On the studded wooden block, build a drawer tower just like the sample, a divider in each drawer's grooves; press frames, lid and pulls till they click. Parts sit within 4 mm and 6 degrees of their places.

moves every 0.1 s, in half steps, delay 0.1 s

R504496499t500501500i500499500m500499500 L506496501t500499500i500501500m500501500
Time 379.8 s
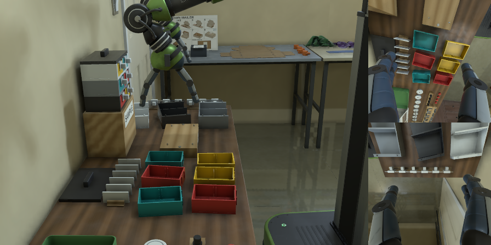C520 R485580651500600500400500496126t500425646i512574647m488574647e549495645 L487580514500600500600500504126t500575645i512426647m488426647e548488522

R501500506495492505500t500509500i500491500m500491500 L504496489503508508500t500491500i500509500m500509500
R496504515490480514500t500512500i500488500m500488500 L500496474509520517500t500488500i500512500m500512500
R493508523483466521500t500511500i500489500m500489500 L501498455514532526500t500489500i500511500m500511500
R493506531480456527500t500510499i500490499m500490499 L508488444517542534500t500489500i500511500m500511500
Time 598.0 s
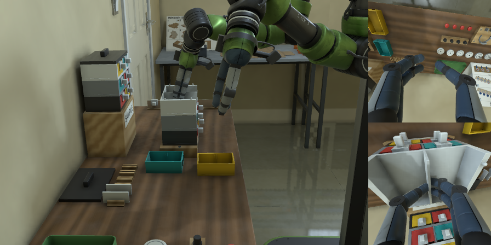C520 R494590559471595487498486401000t500492644i512506646m488506646e587544585 L518561440475597502496501400022t500520645i512481647m488481647e603547485

Rt500528482i500476486m500478487
hold
hold
hold
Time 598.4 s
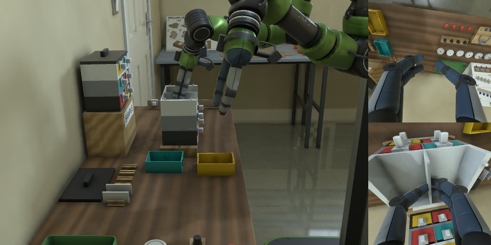C520 R494590559471595487498486401000t500492643i512506645m488507645e587544585 L518561440475597502496501400022t500520645i512481647m488481647e603547485

hold
R502508500t500514493i500487495m500488495 L504516524499514496500
R502496500t500499500i500499500m500499500 L507532547499528494500
R502494500t500499500i500501500m500501500 L514554575499546492500
Rt500498500i500503500m500503500 L518564592499556492500
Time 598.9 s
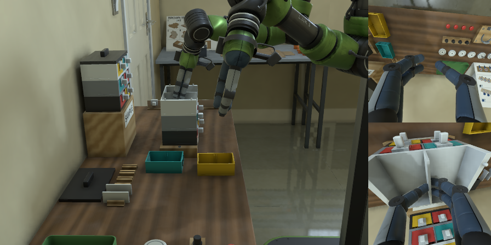C520 R494590559471595487498486401000t500491643i512507646m488507645e587544585 L518563442477597503490501401022t500520645i512481647m488481647e605547486

R502494500t500498500i500504500m500504500 L524572606498564490500
R502488500t500492500i500510500m500510500 L527576611498568490500
R502462500t500482501i500516500m500515501 L528578613498570490500
R503434506t500485502i500514501m500513501 L526580613496570490500
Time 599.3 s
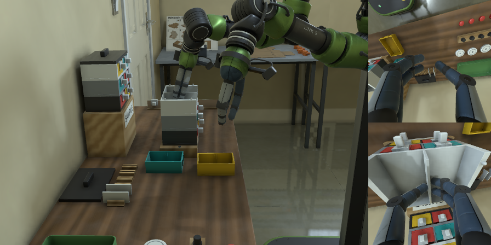C520 R494589559472595487498486401008t500487643i512512646m488512645e587544585 L521574458484598508459501409022t500520645i512481647m488481647e617546488

R513414532502500500500t500492502m500509501 L526582613496570490500
R528410564504500499500t500498501 L524582614495570491500
R544426600506502499500 L526582615495570493500
R554444623 L526582617493570493500
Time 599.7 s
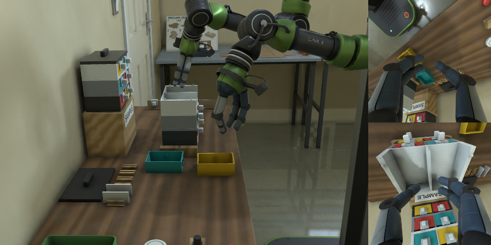C520 R495578563472595488498487401035t500473646i512525647m488525646e588544586 L525587475494599510428502431022t500520645i512481647m488481647e626544486

R560460636506504497500 L526580617493572495500
R560468640506504497500 L526580615493570495500
R560470640508504497500 L525582611493570495500
R560472640 L522582604493566495500
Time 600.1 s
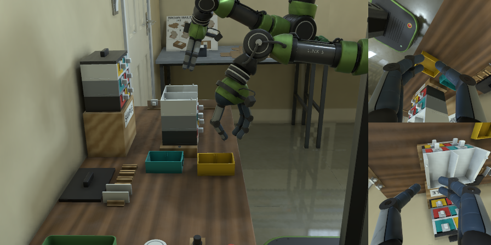C520 R504570583472596490497489401035t500473646i512525647m488525647e596546592 L529600494501600506407503463022t500520645i512481647m488481647e629543480

R560472640508504499500 L517580584493560497500
R560472640 L514574563494550499500
R561472642508504499500 L510552537496534501500
R563472642508504499500
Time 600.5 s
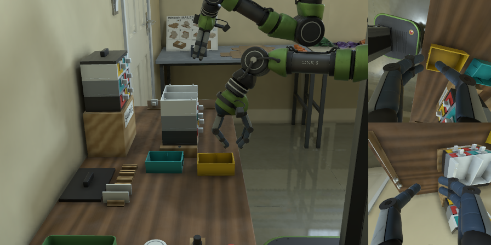C520 R513566605473596494495492400035t500473646i512525647m488525647e605547595 L532613508505600500400505496022t500520645i512481647m488481647e626544476

R562472640508504497500
R560470640508502499500
R560472640508502499500
R557476635508502499500
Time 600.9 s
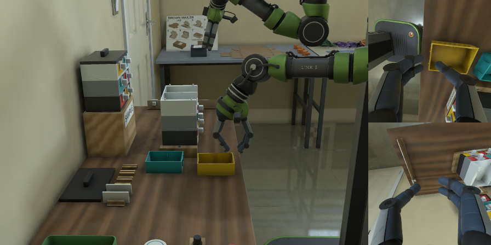C520 R522561628474597497493495400035t500473646i512525647m488525647e610547595 L532616510504600499400504504022t500520645i512481647m488481647e625544475

R551492618508504497500
R541508593 L502500500
R528514560
hold
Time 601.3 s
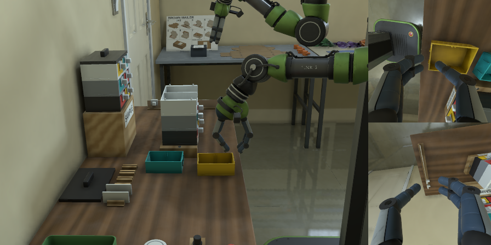C520 R530559647475597500492498400035t500473646i512525647m488525647e610547596 L532616510504600499400504504022t500520645i512481647m488481647e625544475

hold
hold
hold
hold
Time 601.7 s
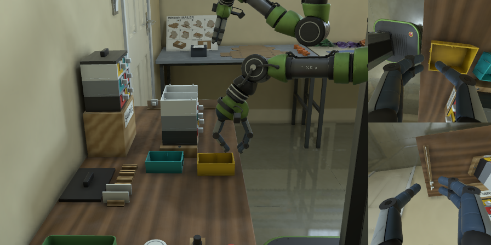C520 R532561651476597501492499400035t500473646i512525647m488525647e610547595 L532616510504600499400504504022t500520645i512481647m488481647e625544475

L502516500
L500534500500502500500
L502542500
L500538500
L502534500
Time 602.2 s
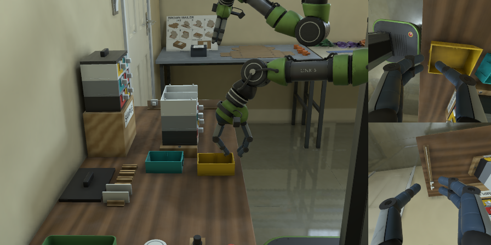C520 R532561651476597501492499400035t500473646i512525647m488525647e610547595 L532620510504600499400504505022t500520645i512481647m488481647e624544476

L502532500
hold
L502512500
L502504500
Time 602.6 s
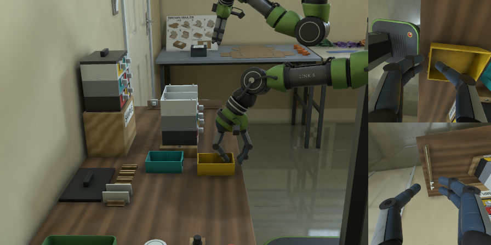C520 R532561651476597501491499400035t500473646i512525647m488525647e610547595 L532625510505600499400505505022t500520645i512481647m488481647e623544476

hold
hold
hold
L502500500t500495500i500505500m500505500
L502502500502500500500
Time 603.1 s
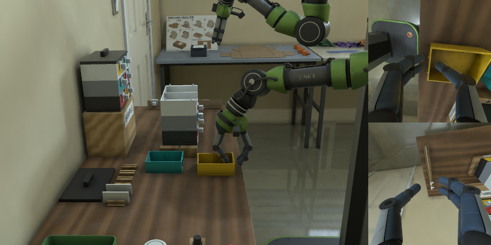C520 R532561651476597501491499400035t500473646i512525647m488525647e610547595 L532626510504600499400504505022t500520645i512481647m488481647e623544476

Lt500495500i500505500m500505500
Lt500495500i500505500m500506500
Lt500495500i500505500m500505500
Lt500495500i500505500m500506500
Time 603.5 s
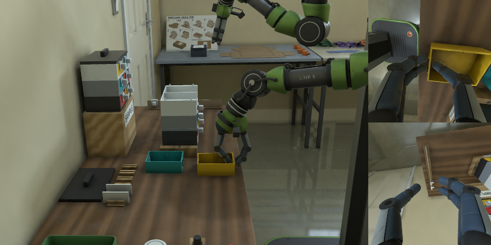C520 R532561651476597501491499400035t500473646i512525647m488525647e610547595 L532626510505600500400505505009t500513645i512487647m488488647e623544477

Lt500495500i500505500m500506500
Lt500495500i500505500m500506500
Lt500499500i500501500m500502499
L502494500t500488493i500510495m500511494
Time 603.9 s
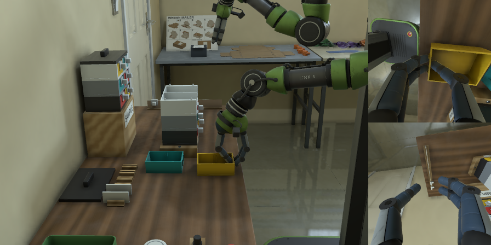C520 R532561651476597501491499400035t500473646i512525647m488525647e610547595 L532626510505600500400505505001t500509646i512492647m488491648e623544477

L502468500t500476485i500519490m500520489
L502436500t500470479i500524486m500525485
L502398500
L500372500t500472482
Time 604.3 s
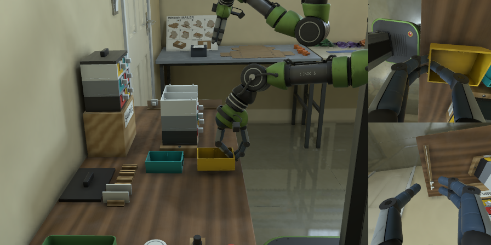C520 R532561651476597501491499400035t500473646i512525647m488525647e610547595 L532621510505600500400505505000t500507644i512493646m488493646e624544476

L499356504t500473482
L495350509i500524486
L489350520
L481356533
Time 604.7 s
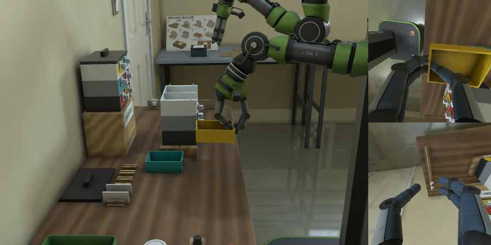C520 R532561651476597501491499400035t500473646i512525647m488525647e610547595 L532599511504600500400504505000t500507644i512493646m488493646e626544475

L466372558
L452394580
L439424603
L429452618
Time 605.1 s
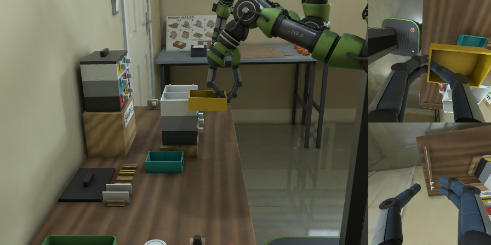C520 R532561651476597501491499400035t500473646i512525647m488525647e610547595 L526579520504600500400504505000t500507644i512493646m488493646e616546478

L426474625
L426490623
L438508607
L452524582
